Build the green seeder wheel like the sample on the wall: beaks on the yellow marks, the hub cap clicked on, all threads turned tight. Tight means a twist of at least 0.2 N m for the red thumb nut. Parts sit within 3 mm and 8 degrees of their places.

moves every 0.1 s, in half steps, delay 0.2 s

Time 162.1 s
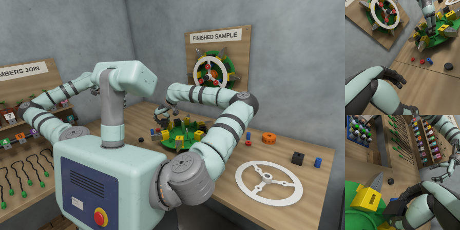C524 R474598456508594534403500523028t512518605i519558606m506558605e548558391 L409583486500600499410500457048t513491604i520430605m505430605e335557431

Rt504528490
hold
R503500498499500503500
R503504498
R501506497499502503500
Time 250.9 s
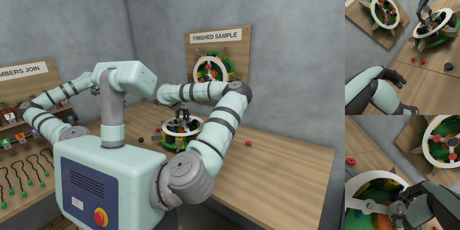C524 R498597452499600501569499573023t513521604i521557605m506558605e543547391 L409583486500600499410500456048t513491604i520430605m505430605e335558431

R501506497t502514496i498492498m499493497
R501502497t501505499i499497499m500498499
R502500496t500499500i500501500m500501500
Rt500499500m500502500
R501498497t500499500i500502500m500502500
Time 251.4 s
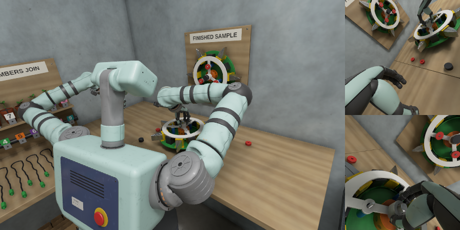C524 R498600452499600502569499573026t513520604i521558605m506558605e543549391 L409583486500600499410500457048t513491604i520430605m505430605e335558431

Rt500498500i500502500m500502500
Rt500495500i500506500m500505500
Rt500493500i500506500m500506500
Rt500495500
hold
R501494497i499501500
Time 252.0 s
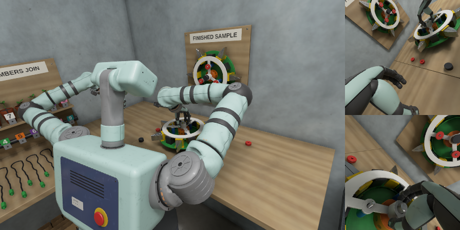C524 R498600452499600502569499573038t513514604i521565605m506565605e543549391 L409583486500600499410500457048t513491604i520430605m505430605e335558431

R500480496
R496464498500498500500t500499500i500501500m500501500
R479452501500492500500i500501500
R460450504500482500500
R439474508500474500500e475510525
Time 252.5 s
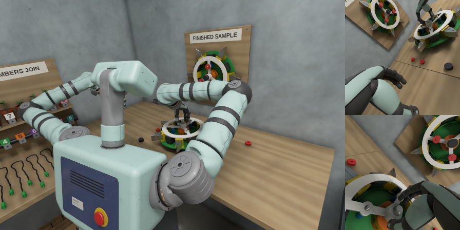C524 R496594453499600501567499575042t513512604i520567605m506567605e541546391 L409583486500600499410500456048t513491604i520430605m505430605e335558431

R425506509500468500500e472530539
R423522513500466500500e469538541
R422522511501466502500e465542541
R421526510501466502500
R422524511500466500500
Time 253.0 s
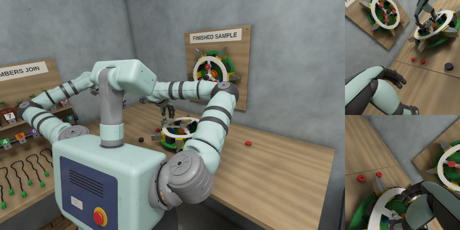C524 R476595456500600500542500591042t513512604i520567605m506567605e533551399 L409583486500600499410500457048t513491604i520430605m505430605e335557431

R422526511500466500500
R420524512503464501500
R420524512501464502500
R422526511500466500500
R427526508500468500500
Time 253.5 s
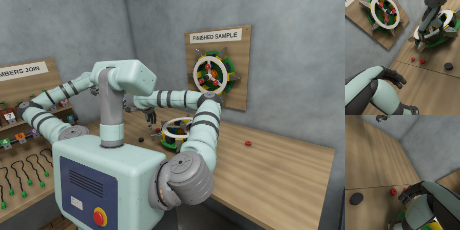C524 R454602460500600500510500599043t513512604i520567605m506567605e521562408 L409583486500600499410500456048t513491604i520430605m505430605e335557431

R434524508501472502500
R458526505503482501500
R484528501503492501500
R496518498501496502500
hold
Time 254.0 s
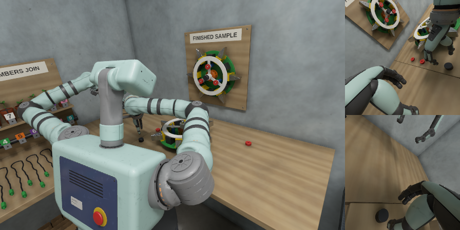C524 R440609463501600500490500599043t513512604i520567605m506567605e512569412 L409583486500600499410500456048t513491604i520430605m505430605e335557431

hold
hold
R501508494
R500522493t500503500i500497500m500498500
R501532494t500505500i500495500m500495500
R502536496t500505500i500495500
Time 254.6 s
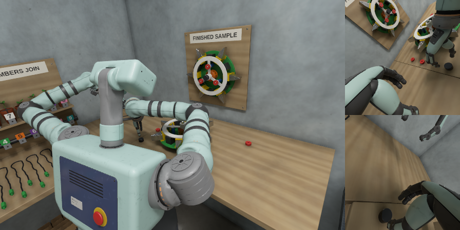C524 R439612462500600500489500599043t513512604i520567605m506567605e512572412 L409583486500600499410500457048t513491604i520430605m505430605e335557431

R501532497t500505500i500495500m500495500
R500524496t500504500i500495500m500495500
R500512496t500504500i500494500m500495500
R501502497t500504500i500494500m500495500
Rt500504500i500494500m500495500
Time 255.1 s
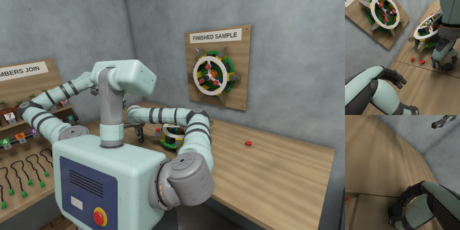C524 R439621462500600500489500599029t513518604i520560605m506560605e513577412 L409583486500600499410500457048t513491604i520430605m505430605e335557431

Rt500499500i500499500m500495500
Rt500504499i500498499m500499499
Rt501510498i499496499m500498499
Rt501516496i499494498m500496498
Ri499493498
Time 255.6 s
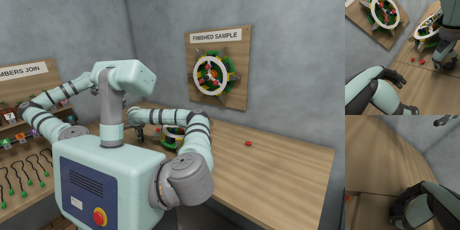C524 R439622462500600500489500599023t513519605i520555605m506556605e513578412 L409583486500600499410500456048t513491604i520430605m505430605e335557431

Ri499492498m499494498
hold
R501494497
R501478497
R503458498
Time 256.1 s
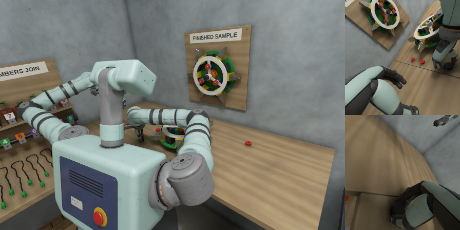C524 R439622462500600500489500599021t513522604i520555606m505555605e513578412 L409583486500600499410500457048t513491604i520430605m505430605e335557431

R514436496
R528420492
R556424488
R580438485
R594452484e581496470
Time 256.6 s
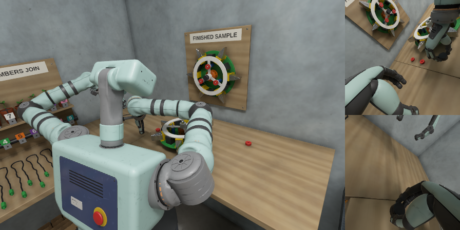C524 R446605461500600501489499599021t513522604i520555606m505555605e519568410 L409583486500600499410500457048t513491604i520430605m505430605e335557431

R600462482e582502465
R601468481497498499500
R601466481
R600466479
R600468479
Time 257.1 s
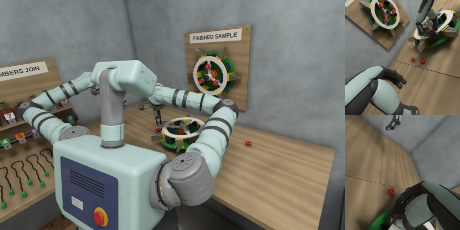C524 R473595457499600500488500599021t513522604i520555606m505555605e541566399 L409583486500600499410500457048t513491604i520430605m505430605e335557431

R598470483
R589474484
R561494488
R531512492
R512512497
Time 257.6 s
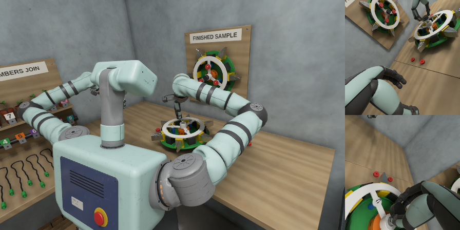C524 R496588453499600500488500599021t513522604i520555606m505555605e554566387 L409583486500600499410500457048t513491604i520430605m505430605e335557431

hold
hold
hold
R500498496
R498502497498500501500
R498504497496500505500
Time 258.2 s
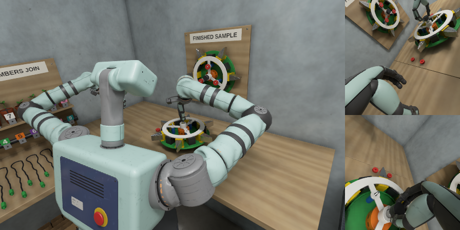C524 R498591453500600500488500599021t513522604i520555606m505555605e557568385 L409583486500600499410500456048t513491604i520430605m505430605e335557431

R500506496494500506500
R501506497494500506500
R501504497
R501504497
R501506497
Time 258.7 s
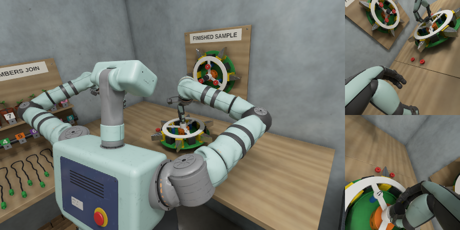C524 R497593453496600495488504599021t513522604i520555606m505555605e557569385 L409583486500600499410500457048t513491604i520430605m505430605e335557431

R501506497
hold
hold
hold
R501498497t502521493i498488496m500491496
R501500497t503528489i497484494m500487494
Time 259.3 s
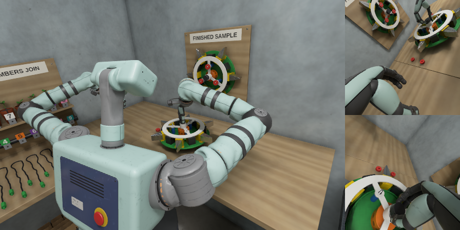C524 R498595453496600495488504599021t512522604i520555606m505555605e557570385 L409583486500600499410500456048t513491604i520430605m505430605e335557431

R501504497
R501510497t503521493i498487496m500491497
R501514497t503523493m500490497e499522506
R501518497t504526491i498485495m500489496e499524506
R501522497t504528489i498484494m499487495e501518502
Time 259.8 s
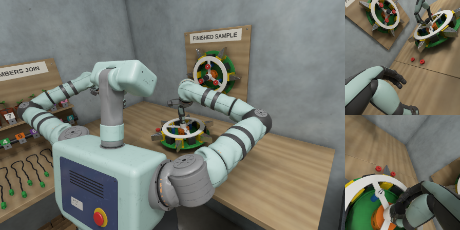C524 R498595453496600496488503599019t512522604i519554605m505555604e557571385 L409583486500600499410500457048t513491604i520430605m505430605e335557431

R501522497
R501522497
hold
R501514497
R501506497
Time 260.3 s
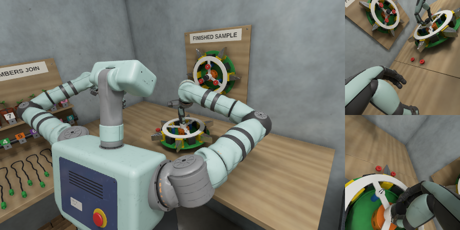C524 R498596453496600497488503599018t511522604i520553605m504553604e557573385 L409583486500600499410500456048t513491604i520430605m505430605e335557431

R501502497
R500500496
R500498496
hold
hold
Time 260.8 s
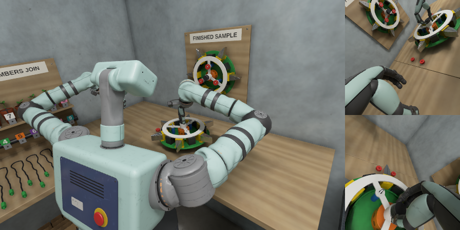C524 R498596453496600496488504599018t511522604i520553605m504553604e557572385 L409583486500600499410500456048t513491604i520430605m505430605e335557431

R501498497
R501496497
Rt505526490i498487496m501490495
R501494497t504521493i499490497m501492496
Rt504522493i499489497m500491496
Rt503524491i498487496m500489495
Rt504527489i497486495m500488494
Rt504529489i497485495m500487494
R500496496500498500500t503522492i498489496m499490495
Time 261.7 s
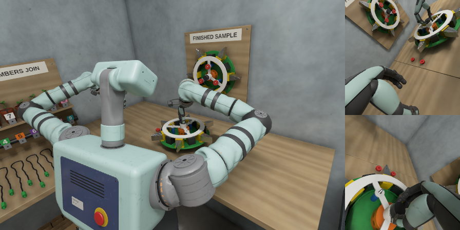C524 R498596453496600496488504599019t511522604i520553605m505554605e557572385 L409583486500600499410500457048t513491604i520430605m505430605e335557431

R500496496500496500500t501508498i500496499m500497499
R500496496500494500500t500499500i500501500m500501500
R501496497500494500500t500499500i500501500
R501494497t500498500i500502500m500502500
R498480497t500498500i500502500m500502500
R497466499t500498500i500502500m500503500
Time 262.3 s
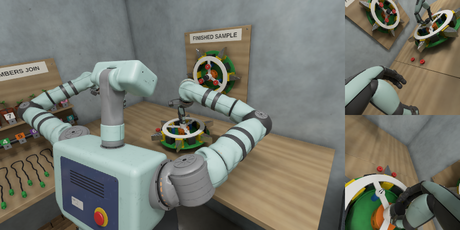C524 R498595453496600496484504599023t511520604i520556606m505555605e557572385 L409583486500600499410500456048t513491604i520430605m505430605e335557431

R486464509500502500500t501493500i500508500m500509500
R473470521500506500500i500509500
R453488539502508499500
R439508553503510498500
R430518558505512497500
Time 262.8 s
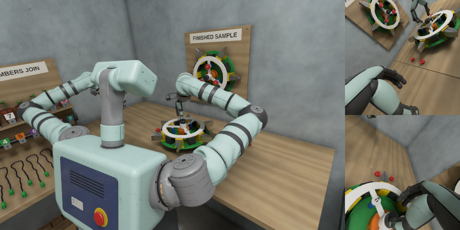C524 R494589455496600495486504599037t512514604i520563606m505564605e554567388 L409583486500600499410500456048t513491604i520430605m505430605e335557431

R429520559505512497500
R427520560503512498500
R427520560503512498500
R430526558505512497500
R436536552506512498500
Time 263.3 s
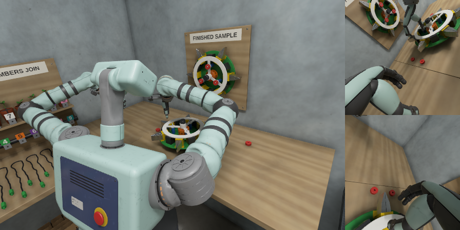C524 R476593472498600497496503600041t512512604i520566606m505566605e534566403 L409583486500600499410500456048t513491604i520430605m505430605e335557431

R452548537504510500500
R472558523
R488552510
R498536501
R501518497
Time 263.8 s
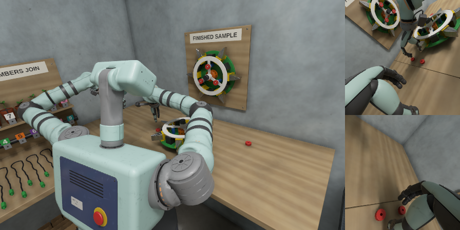C524 R461605485500600499506501600041t512512604i520566606m505566605e515571411 L409583486500600499410500456048t513491604i520430605m505430605e335557431

hold
hold
hold
R502510496502502499500
R502524496t501504500i500496500m500497500
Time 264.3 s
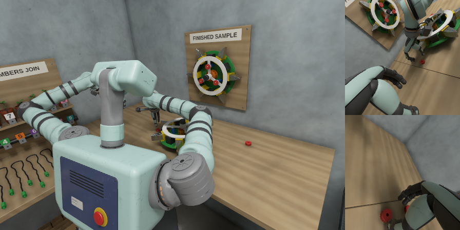C524 R460611485500600500505500600041t512512604i520566606m505566605e515574412 L409583486500600499410500457048t513491604i520430605m505430605e335557431

R502532496t501506500i500494500m500495500
R502536496
R501532497t500505500i500494500m500495500
R501524497t500504500i500494500m500495500
R501514497t500504500i500494500m500495500
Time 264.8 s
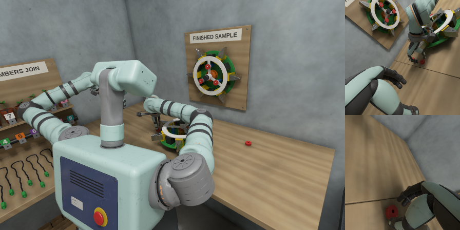C524 R461618485500600500506500600032t513517604i520561606m505562605e516578412 L409583486500600499410500456048t513491604i520430605m505430605e335557431

Rt500504500i500494500m500495500
Rt500504500i500494500m500495500
Rt500499500i499499500m500495500
Ri499500499m500497500
Rt500507498i499495498m500499499
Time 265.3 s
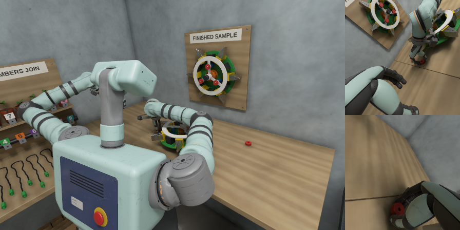C524 R461622485500600500506500600021t513521605i521554606m505555605e516580412 L409583486500600499410500456048t513491604i520430605m505430605e335557431

Rt501514497i499493498m500498498
hold
Rt501511498m500496499
hold
R502492496i499493498m500495498
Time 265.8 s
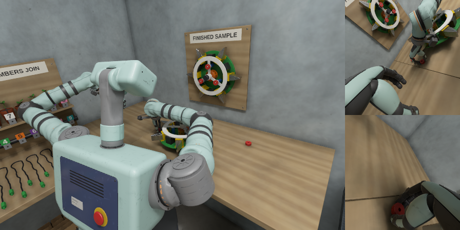C524 R461622486500600500506500600019t513522604i520553605m505554605e516580412 L409583486500600499410500457048t513491604i520430605m505430605e335557431

R502480496t501511497
R501462497
R500440496t501512497
R500422496i499493498
R505414490500496500500m500495498
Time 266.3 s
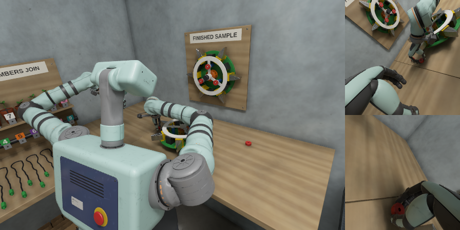C524 R461617485500600500506500600018t512522604i520552605m505553605e516576412 L409583486500600499410500456048t513491604i520430605m505430605e335557431

R514414482500492500500
R529430463500482500500t502513497
R543448445500474500500i498492498m500494498
R552466436500468500500t502514496
R554482433498466501500
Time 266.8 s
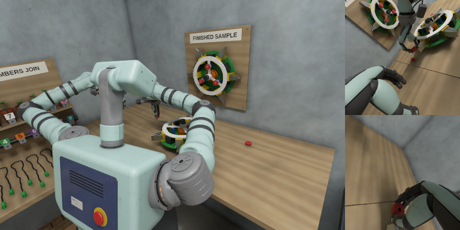C524 R464597481500600501499499600018t512522604i521552605m505553605e520568410 L409583486500600499410500457048t513491604i520430605m505430605e335557431

R553488431497466499500
R552488432497466499500
R549488436498468501500
R545494443498472501500
R530508462497482499500
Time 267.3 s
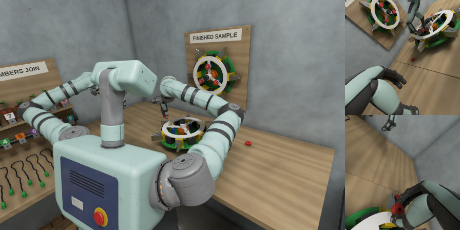C524 R478592464500600501468499595018t513522604i520552606m506553605e543571399 L409583486500600499410500457048t513491604i520430605m505430605e335557431

R513520480497492499500
R505516492
hold
R501498497
hold
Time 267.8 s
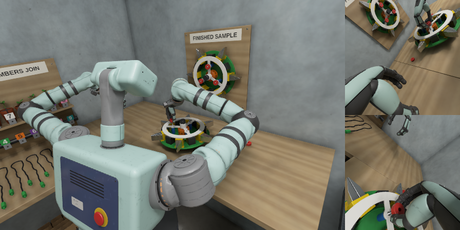C524 R485594456500600500455500589018t513522604i520552606m506553605e551575392 L409583486500600499410500456048t513491604i520430605m505430605e335557431

hold
R499502498500498500500
R498506497
R498506497
R501506497
R501506497
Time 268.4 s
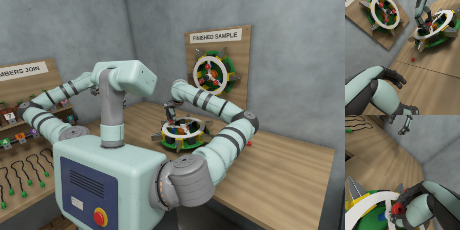C524 R484596455500600500454500589018t513522604i520552606m506553605e551576392 L409583486500600499410500457048t513491604i520430605m505430605e335557431

R501506497
R501506497
R501506497
R501506497
R501506497
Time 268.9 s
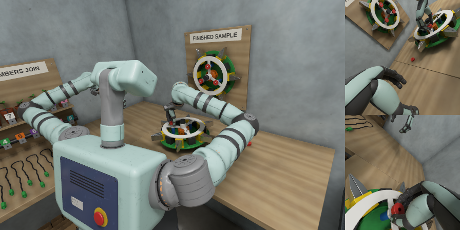C524 R484598456500600500454500589018t513522604i520552606m506553605e551578392 L409583486500600499410500457048t513491604i520430605m505430605e335557431

hold
hold
R501500497500544500500e495482503
R500500496500588500500
R500498496500602500500
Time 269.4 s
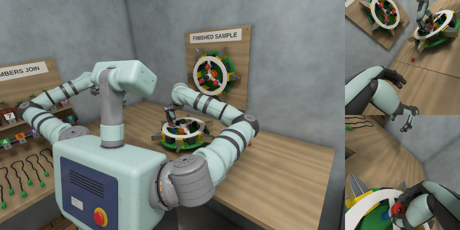C524 R484600456500600499466500594018t512522604i520552606m506553605e551576393 L409583486500600499410500456048t513491604i520430605m505430605e335557431

R501498497500598500500t502510498i499494498m499495498
R501498497502564499500t501503499i500498499m500498499
R501498497502528499500t501499500i500501500m501500500
R503498501t501499500i500502500m500501500
R507496507t501498500i500502500m500502500
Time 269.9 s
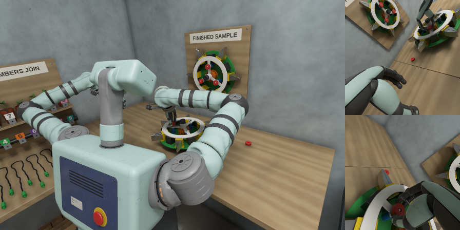C524 R484600456500600500533500594020t511521604i521553606m506555605e542559396 L409583486500600499410500456048t513491604i520430605m505430605e335557431

R509494514t501498500i500503500m500503500
R506494517t501497500i500507500m500506500
R495496522t501494499i499513500m500511500
R487496527t501494499i499513500m500512500
R493496530t503498500
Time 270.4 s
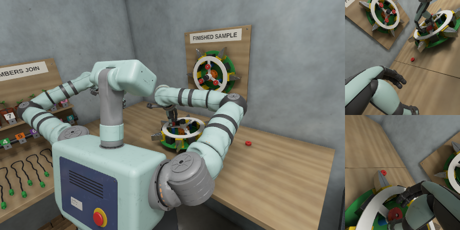C524 R485599460500600500533500594042t511507605i520561606m506561605e541560398 L409583486500600499410500456048t513491604i520430605m505430605e335557431

R508496531t503501500
R524496520t501504500
R535498506t499506500
R539498490t495507500e526516486
R535498473502500499500t489507500e530510481
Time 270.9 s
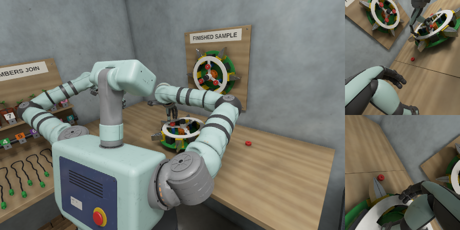C524 R486599466500600500534500594055t521502604i520569606m506570605e539562400 L409583486500600499410500456048t513491604i520430605m505430605e335557431

R523498465t482505501e523500483
R506498461t476499501e512498490
R488500465t474489502
R470502479t478479502
R460502497t486472501
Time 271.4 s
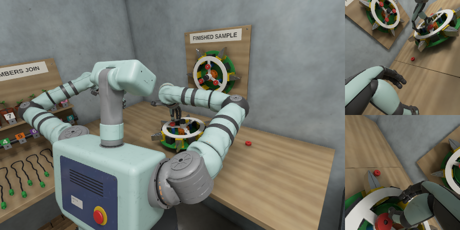C524 R490598461500600501536500593028t520529601i520570606m506570605e544561396 L409584487500600499410500456048t513491604i520430605m505430605e335557431

R465502515t495474500
R482500528t502483499
R503498531t507492500
R526498522t512500502
R537498510t512509503
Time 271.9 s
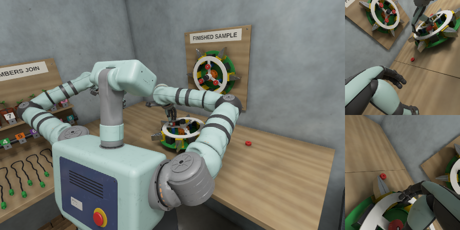C524 R484599464500600500534500594063t498494601i520570606m506570605e539561399 L409583486500600499410500457048t513491604i520430605m505430605e335557431

R538498497t509515503
R534500486t504521502
R521502477t498524501
R503502475t496525500
R480500479t499518498
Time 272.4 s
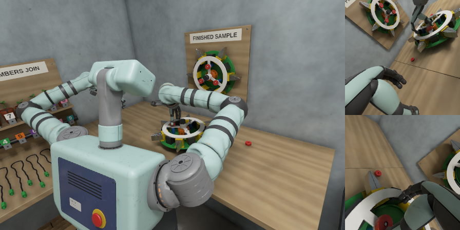C524 R490599462500600500534500594063t515494604i520570606m506570605e543563397 L409583486500600499410500456048t513491604i520430605m505430605e335557431

R465494489t500513499
R463494505t503509499
R468494517t509506501
R483494530t513508501
R503496538t515511501
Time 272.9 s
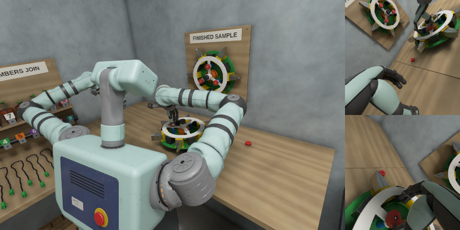C524 R485600460500600500533500594049t502508602i520570606m506570605e541561398 L410583486500600499410500457048t513491604i520430605m505430605e335557431

R524500530t508514500
R537500510
R538494485t497497500
R527494469t495493501
R508496464t495493501
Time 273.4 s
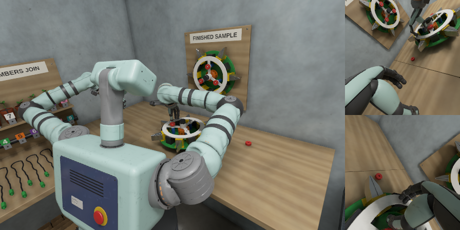C524 R490600466500600500534500594041t518516604i520570606m506570605e542563398 L410583487500600499410500456048t513491604i520430605m505430605e335557431

R490498466t496492501
R473498477t498491500e493502507
R465498489t500492500e480504517
R463498505t503493500e471498521
R466496521t505497500e466502524
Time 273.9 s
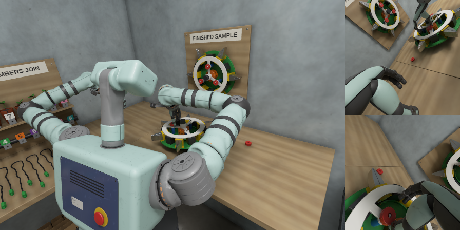C524 R488600459500600500534499594048t508510604i520570606m506570605e544562396 L409583486500600499410500457048t513491604i520430605m505430605e335557431

R483496530t506501500
R505498530t505504500
R526498519t502505500
R540498503t500505500
R543498485t496506500
